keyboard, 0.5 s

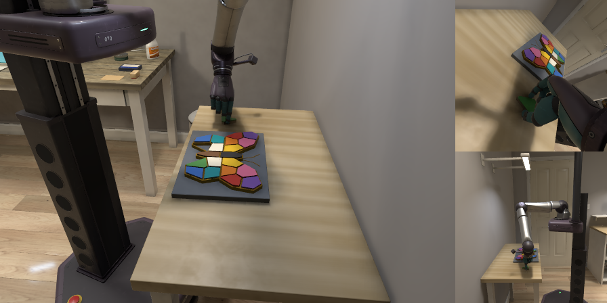R 5 426 881, 0 100 0, 4 0 -100, 19, tips 15 23 125, 16 70 125, 6 44 75, -10 40 66, -22 39 59. Base. Camera 444, 1 54 84, 100 -2 0

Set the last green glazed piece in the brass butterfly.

> d1 r17 q1 x19 thumb 1 8 -2 index 1 -8 -1 middle 0 0 -2 ring 0 0 -3 little 1 0 -1
